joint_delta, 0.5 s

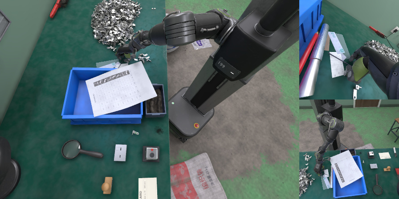R joints 114 0 -48 120 -37 31 99, 337 -468 768, 13 9 -99, 30 -95 -4, 8, tips 18 34 97, 21 67 97, 7 50 71, -12 46 62, -26 44 58. Torso joints 718. Camera 661 17 1501, -33 -24 -91, -72 69 8

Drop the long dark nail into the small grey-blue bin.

R466505514520638562502499t501501500i500501500m500500500r500500501l500500500
